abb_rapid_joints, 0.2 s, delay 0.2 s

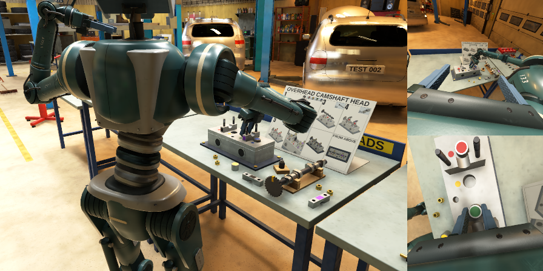R joints 57 37 -61 87 -109 77 -22, 536 -150 106, 15 31 -94, 90 -44 -1, 29. L joints 16 66 61 133 -48 88 7, 239 270 531, 55 -77 -31, -81 -58 0, 110. Torso joints 489. Base. Camera -661 -530 554, 84 41 -35, 43 -90 -1
T_ROB_R: MoveAbsJ [56.5,37.1,-60.5,87.3,-108.6,77.0,-22.3], vmax, fine, tool0;
T_ROB_R: g_MoveTo 28.6;
T_ROB_L: MoveAbsJ [16.3,66.0,61.3,132.6,-47.6,87.8,7.3], vmax, fine, tool0;
T_ROB_L: g_MoveTo 110.0;
Set_torso [488.9];
Set_base [0.0,0.0,0.0];

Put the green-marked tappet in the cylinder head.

T_ROB_R: MoveAbsJ [56.0,36.9,-60.8,86.7,-109.0,76.3,-22.7], vmax, fine, tool0;
T_ROB_R: g_MoveTo 18.4;
